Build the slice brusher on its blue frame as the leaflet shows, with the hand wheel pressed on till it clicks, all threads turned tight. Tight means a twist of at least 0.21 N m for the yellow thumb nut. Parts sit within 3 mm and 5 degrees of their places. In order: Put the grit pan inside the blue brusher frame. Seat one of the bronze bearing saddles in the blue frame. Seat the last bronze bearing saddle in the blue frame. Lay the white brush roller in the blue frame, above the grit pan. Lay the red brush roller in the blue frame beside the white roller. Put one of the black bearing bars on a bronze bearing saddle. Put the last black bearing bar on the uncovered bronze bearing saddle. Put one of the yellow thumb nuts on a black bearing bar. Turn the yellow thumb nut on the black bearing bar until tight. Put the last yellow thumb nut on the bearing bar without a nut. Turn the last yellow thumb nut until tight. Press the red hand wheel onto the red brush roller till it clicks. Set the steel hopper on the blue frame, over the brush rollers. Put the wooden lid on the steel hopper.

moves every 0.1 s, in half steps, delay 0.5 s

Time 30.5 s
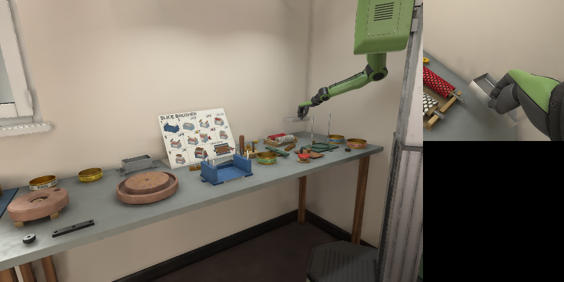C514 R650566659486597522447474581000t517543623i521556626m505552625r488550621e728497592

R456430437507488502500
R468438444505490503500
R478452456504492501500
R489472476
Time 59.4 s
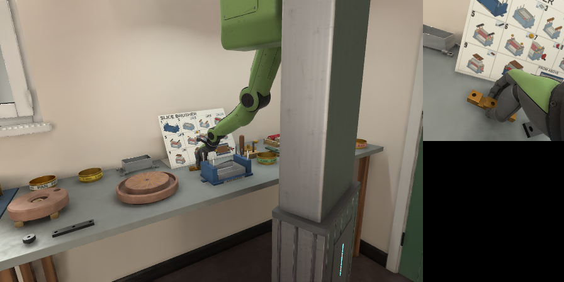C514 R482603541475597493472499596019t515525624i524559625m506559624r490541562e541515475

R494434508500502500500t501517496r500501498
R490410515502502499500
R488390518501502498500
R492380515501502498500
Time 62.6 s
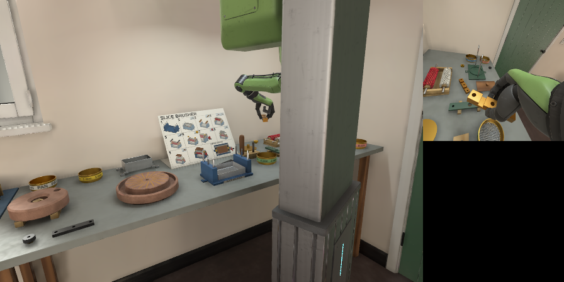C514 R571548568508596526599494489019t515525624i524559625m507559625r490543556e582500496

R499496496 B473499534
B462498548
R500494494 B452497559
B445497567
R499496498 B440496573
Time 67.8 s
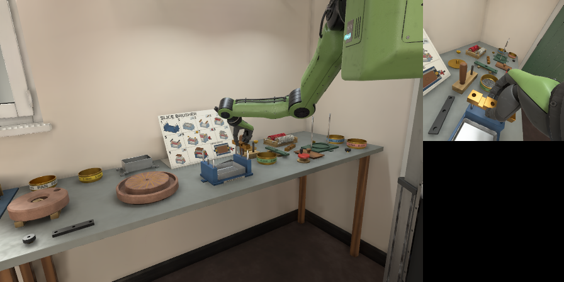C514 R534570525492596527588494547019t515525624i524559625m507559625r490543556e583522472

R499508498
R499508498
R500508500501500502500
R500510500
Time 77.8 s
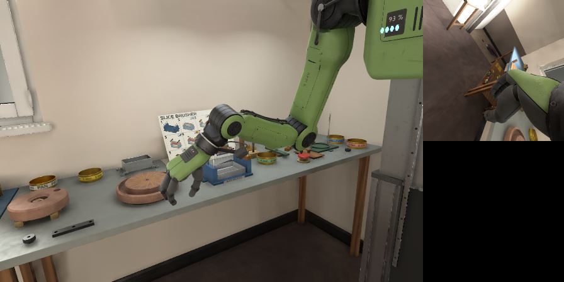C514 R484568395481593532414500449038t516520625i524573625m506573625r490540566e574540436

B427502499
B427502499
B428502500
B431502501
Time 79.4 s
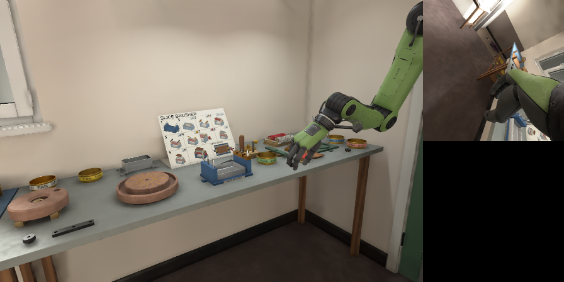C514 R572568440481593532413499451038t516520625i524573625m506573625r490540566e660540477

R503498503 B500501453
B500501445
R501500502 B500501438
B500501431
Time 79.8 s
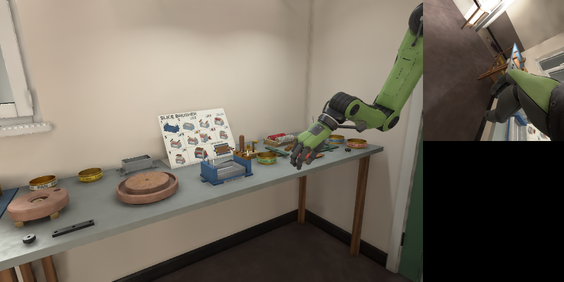C514 R574568441481593532413500451038t516520625i524573625m506573625r490540566e662540479

B500501425
B500501420
B500501418
B501501417
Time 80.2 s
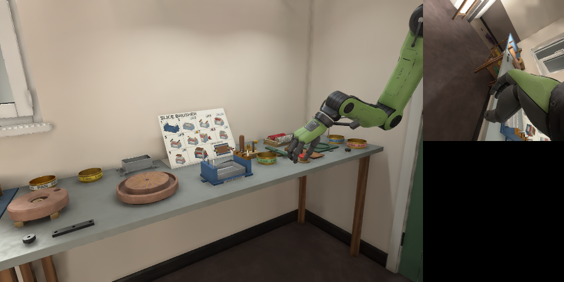C514 R579568460487593534407500464038t516520625i524573625m506573625r490540566e673540486

B501501418
B501501419
B501501423
B501501429
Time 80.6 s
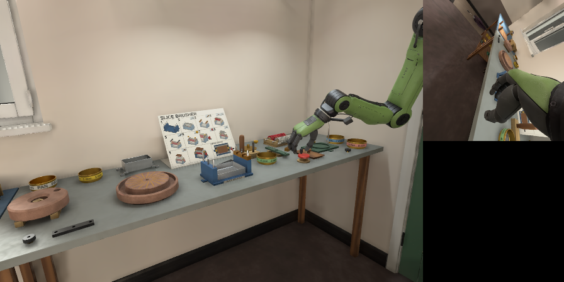C514 R591568488494593536401500486038t516520625i524573625m506573625r490540566e689540492

B501501436
B500501444
B501501454
B501501464
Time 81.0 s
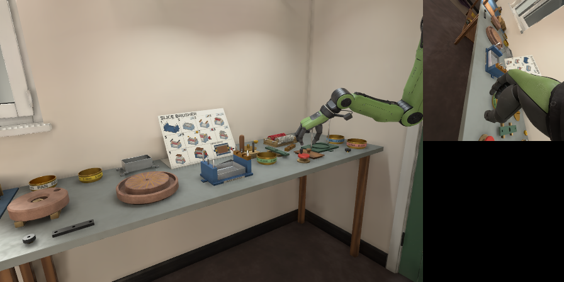C514 R607568510502593537400500506038t516520625i524573625m506573625r490540566e701540495

B501501475
R498500499 B500501485
B503501493
R498498499 B512501492
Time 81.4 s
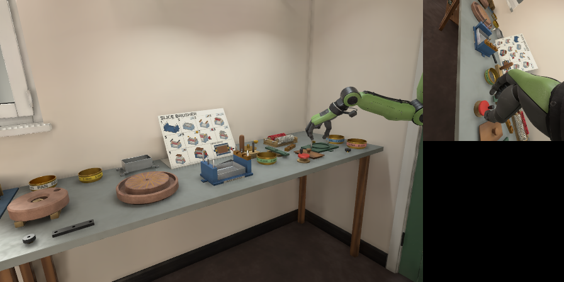C514 R626568528509593536403500525038t516520625i524573625m506573625r490540566e716540494

B525501481
B538500463
R495506504 B548498447
B557497439
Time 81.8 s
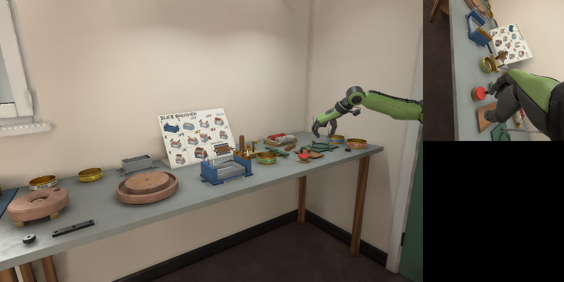C514 R635568534512593535406500533038t516520625i524573625m506573625r490540566e722540494

B563496436
R501500502 B567495435
B567494435
B566494439
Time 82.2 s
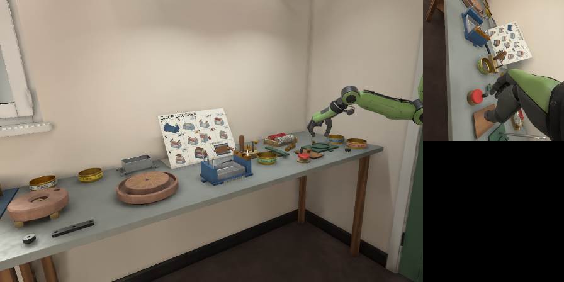C514 R629568541513593535407499536038t516520625i524573625m506573625r490540566e713540498

B561495445
B554495454
R501498498 B544496463
B533497474
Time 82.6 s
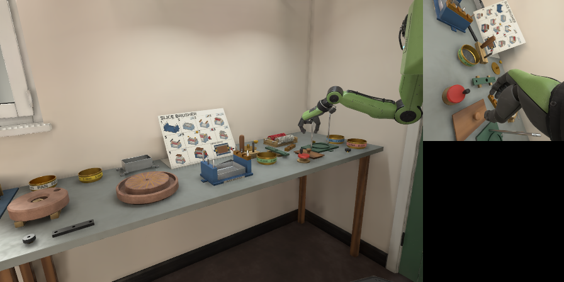C514 R626568560518593532413499549038t516520625i524573625m506573625r490540566e704540506

B520497486
R501498496
hold
hold
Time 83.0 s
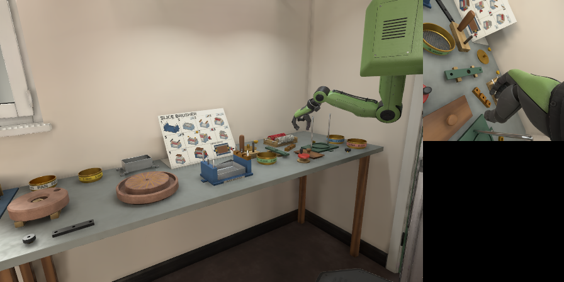C514 R626568583523593529422500562038t516520625i524573625m506573625r490540566e695540516

R500498500
hold
hold
hold
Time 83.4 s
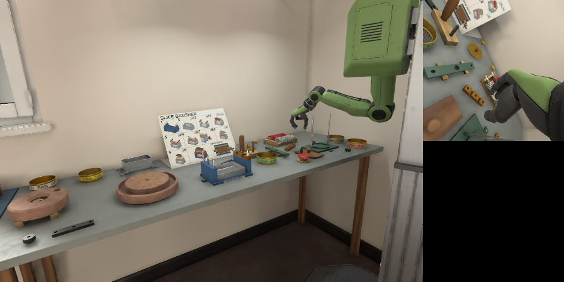C514 R626569591524593528425500566038t516520625i524573625m506573625r490540566e691540521

hold
R491514519t499499500i500501500m500501500 B500500500
R479532543
R469550562
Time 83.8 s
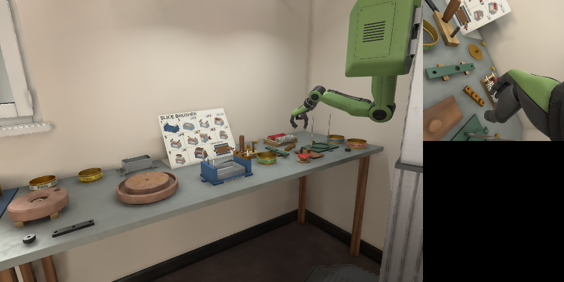C514 R626568591524593528425500566038t516520625i524573625m506573625r490540566e691540521

R466560565
R471566553500498500500
R478568535500496500500
R487558514
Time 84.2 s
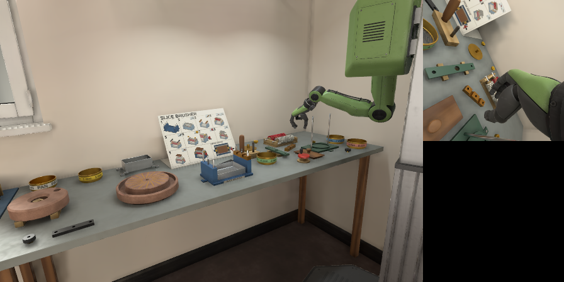C514 R626569592524593528425499566038t515520625i524574625m506573625r490540566e690540521

R494544502501496502500
R498524499
R499512498
hold
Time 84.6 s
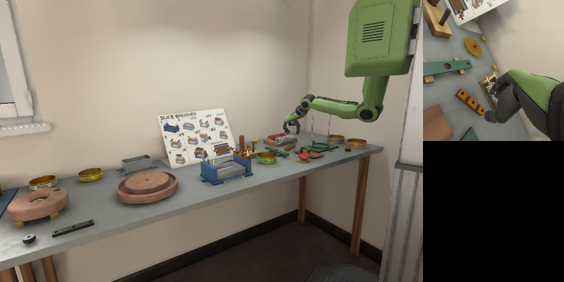C514 R619581605524593528425500566040t515519625i524574625m506574625r490540566e680540527

hold
hold
R499520498498500501500
R499542498
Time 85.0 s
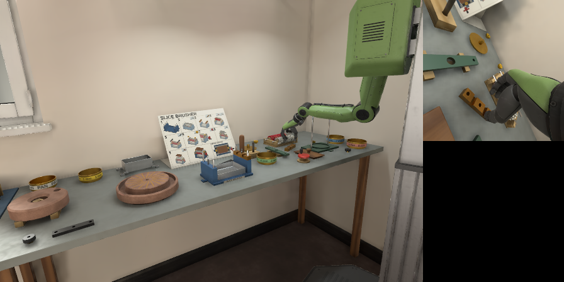C514 R618590606523593528423500564040t515519625i524574625m506574625r490540566e677541526

R499550498496500501500
R500544500
R500536500
R502526499501500502500
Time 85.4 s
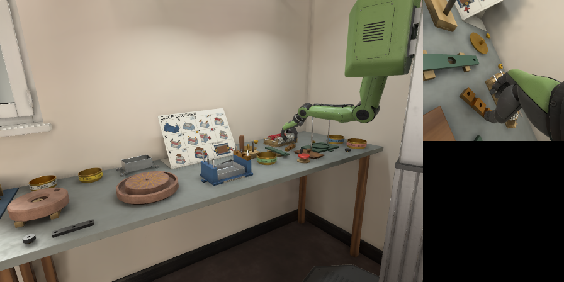C514 R618591606523593528423500564040t515519625i524574625m506574625r490540566e677541526

R500514500
hold
hold
Rt500505500i500497501m500496500
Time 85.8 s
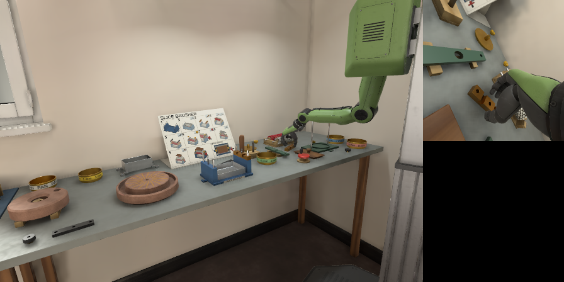C514 R618601606522594526423501564040t515519625i524574625m506574625r490540566e674541526

Rt500506500i500496501m500495500
Rm500495500
Rt500505500i501494500m500495500
Rt500505500i501493500m500495500
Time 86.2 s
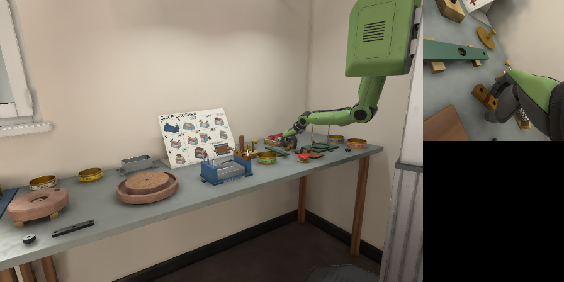C514 R617603606521594527423499564039t515519625i523573625m506574625r490540566e674541526

R505508496t500505500i501492499m500495500
Rt500500499i500491499m500495500
Ri500492499m500499500
Rt500498500i500493500
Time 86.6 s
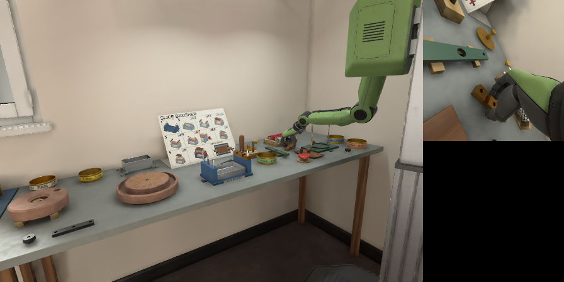C514 R617602606521594527423499564031t515525625i523571626m506569625r490540566e674541526

Ri500493499
Ri500492499
Rt501506499i499495498m500496499
Rt501514496i498493497m500493497r500500497
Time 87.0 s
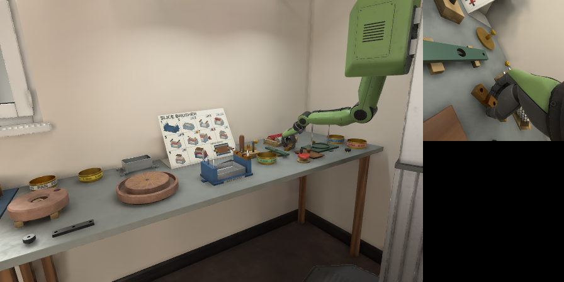C514 R617602606520594527423498564022t515528625i524565626m506565626r490540566e674541526

Rt502519494i498491496m500492496
Rt502517495m500493497r500500497
Ri499489497m500492497r500500497
Ri499490497
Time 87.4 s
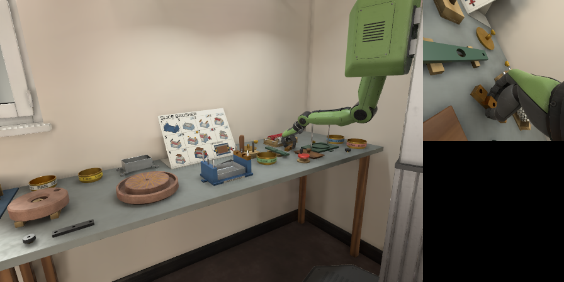C514 R617602606520594527423498564023t515525625i524562626m506564626r490540566e674541526

Rr500500497
hold
R506506498r500501497
R508490498497500497500
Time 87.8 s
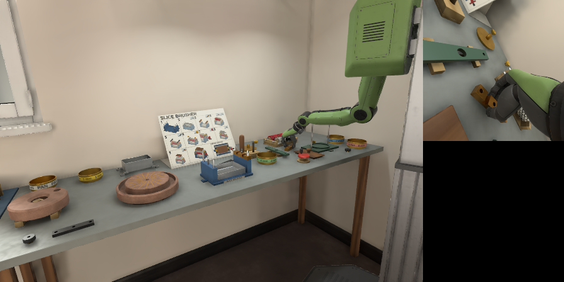C514 R617602606521594527423499564019t515528624i524562625m506562625r490540562e674541526

R510468497498502494500
R504434501501502496500t501514497i498491498m499494498r500501498
R500412500503500497500t501516496i498490497m499493497
R484404486503498497500m499492497r500501499
R469406471499494498500t501517495r500501500
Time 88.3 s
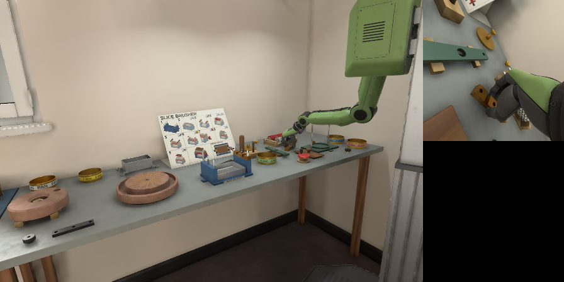C514 R617602606521594527423499564019t515528624i524561625m507562625r490541559e674541526

R450416453498488501500r500501500
R439428442498482501500
R437434434498478501500
R438434432499476502500
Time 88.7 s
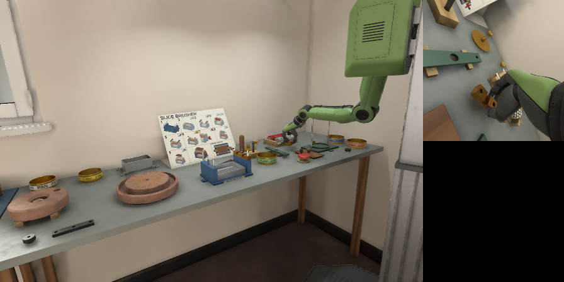C514 R618592606524593527424501565019t515527624i524561626m506562625r490542556e677541526

R444434432499476502500
R449434435499478504500
R460440443499480504500
R469452455499484502500
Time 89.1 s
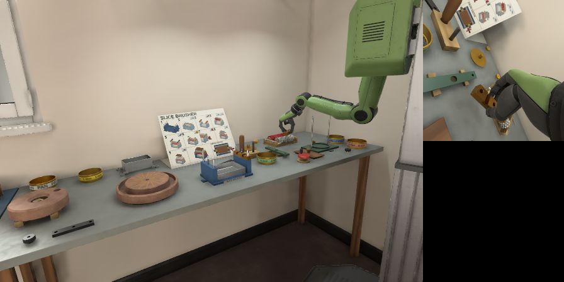C514 R609575598522594528419501558019t515527624i524561626m506561625r490543556e672542523

R482472474501490502500
R494488491
hold
hold
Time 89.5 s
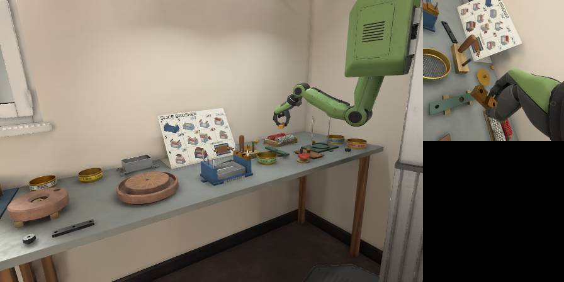C514 R596560583514594531409499542019t515527624i524561626m506561625r490543556e660544514

B500500502
R499498498 B502500509
B505500520
B507500532
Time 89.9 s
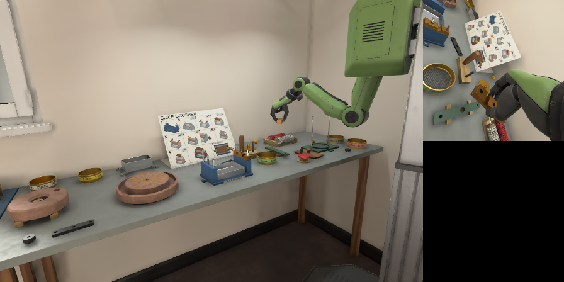C514 R593555578511594532407498537019t515527624i524561626m506561625r490543556e657543513

R496500501 B509500542
B512501551
B514501560
R498498499 B516501567
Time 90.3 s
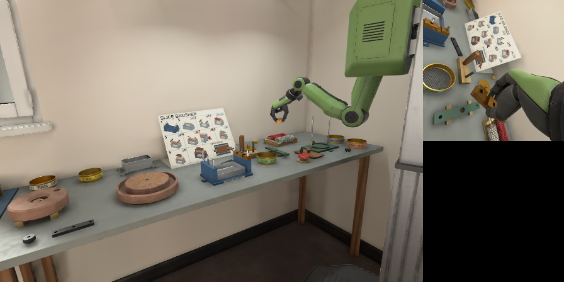C514 R592555578510594532407498536019t515527624i524561626m506561625r490543556e656543513

B517501573
B518501579
B518502583
B519502585
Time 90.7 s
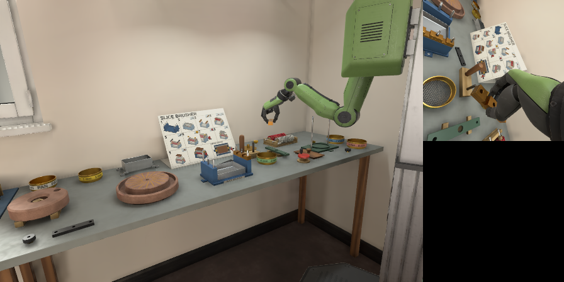C514 R577555573507594533403498526019t515527624i524561626m506561625r490543556e647543515

B520502586
B520502585
B520502584
B519502580
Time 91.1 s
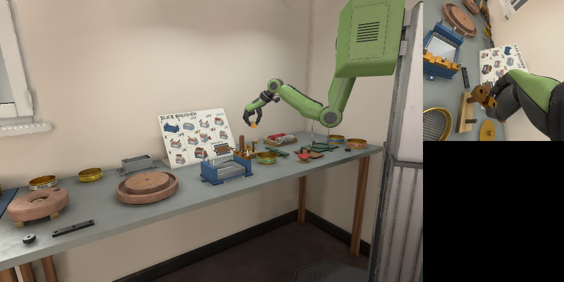C514 R549555560500594533400498505019t515527624i524561626m506561625r490543556e631543518

B517501574
B516501568
R504496499500500500500 B514501561
B513501554
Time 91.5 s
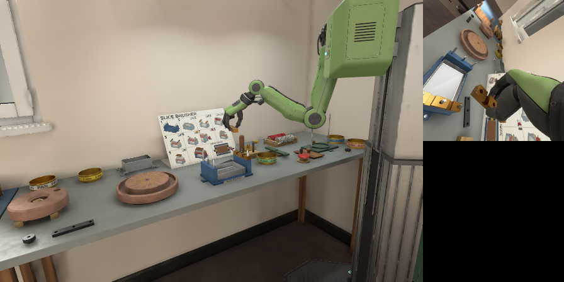C514 R521555538492594532402498481019t515527624i524561626m506561625r490543556e611543516

B510501545
R502498499 B508501535
B506501524
Rt501517495i499491497m500492496 B504501513
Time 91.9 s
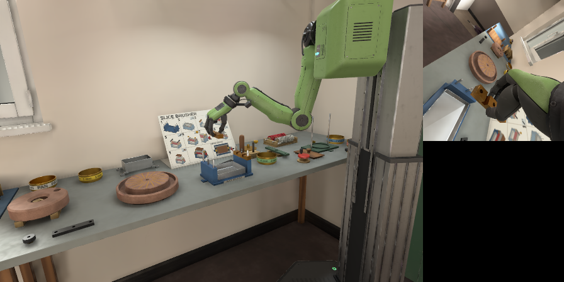C514 R501555512485594530408498460019t515527624i524561626m506561625r490543556e593543510

R503498503
hold
hold
hold
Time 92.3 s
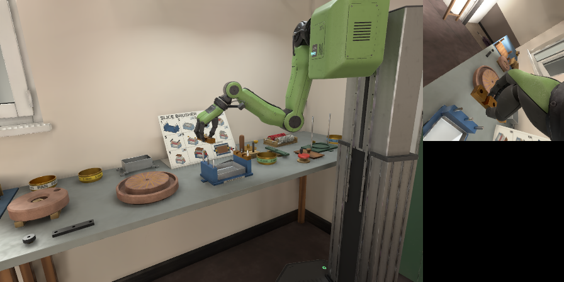C514 R492555494482594528414498448019t515527624i524561626m506561625r490543556e583543505

hold
R500524506500502500500 B500500500
R501548518502506499500
R508560535502510501500
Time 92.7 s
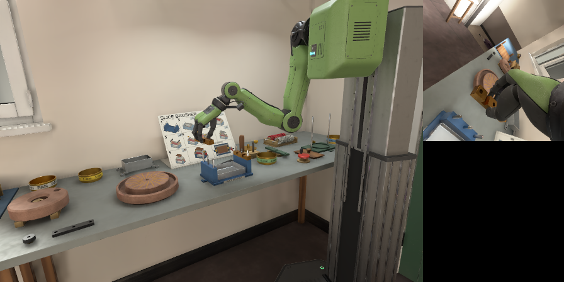C514 R491555491481594528416498446019t515527624i525561626m507561625r490543556e582543504

R513552548502512501500
R514542544502512501500
R511528534501508502500
R507514519501504502500
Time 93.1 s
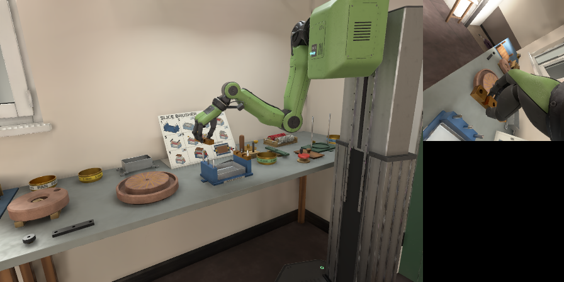C514 R491558492481594528415499447019t515527624i525561626m507561625r490543556e584544506

R502504508
R501498502
hold
R501496502500500500500
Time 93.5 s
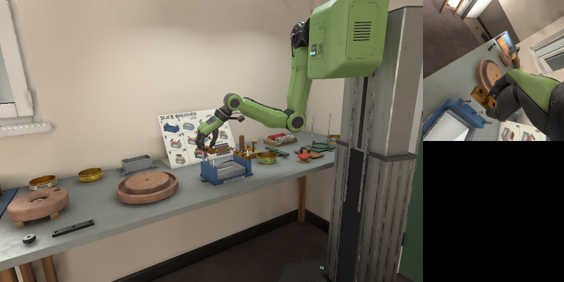C514 R493568500483594530412499453019t515527624i525561626m507561625r490543556e589545512

R500498500
R500498500
R500500500
R500502500
R500506500
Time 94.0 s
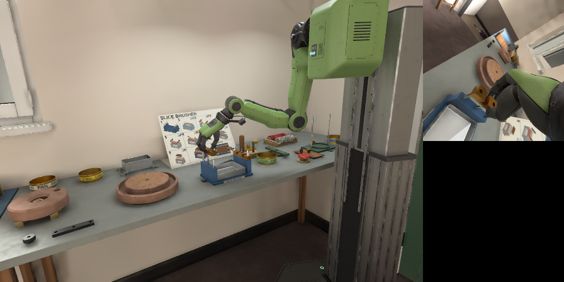C514 R494570503483594531411498455019t515527624i525561626m507561625r490543556e591545515

R500508500
R500508500
R502510499t502517495i498492497
R502510499
R500510500
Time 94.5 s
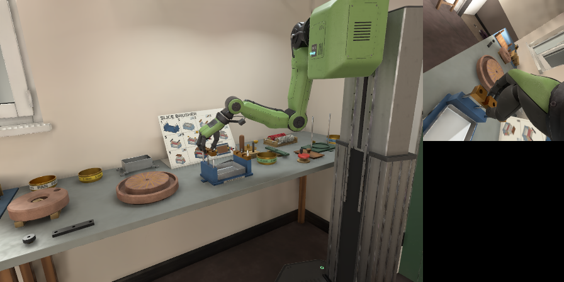C514 R494570503483594531411498455019t515527624i525561626m507561625r490543556e591545515

R500510500
R500510500499502498500
R502510499
R500508500500500500500
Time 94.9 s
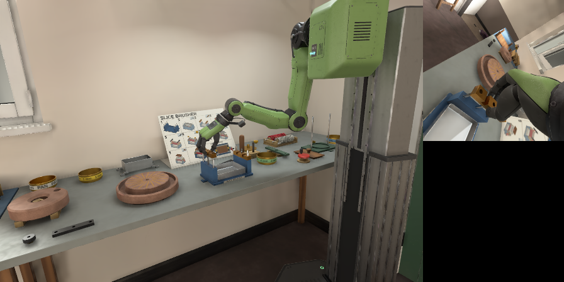C514 R494573503483594531411498455019t515527624i525561626m507561625r490543556e592545515

R500510500
R500510500
R500510500
R500510500
